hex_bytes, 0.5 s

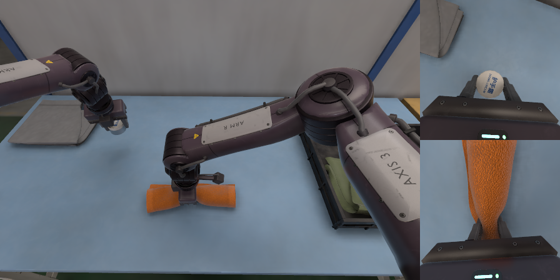R -64 627 308, -1 99 14, 6 14 -99, 30. L -327 517 515, -8 95 31, 97 0 23, 54. Base. Head 0 49. Camera 647, 0 76 66, 100 0 0

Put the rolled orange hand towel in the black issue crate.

8017FF6F6815809817C3980080080080080080089B800800800800800
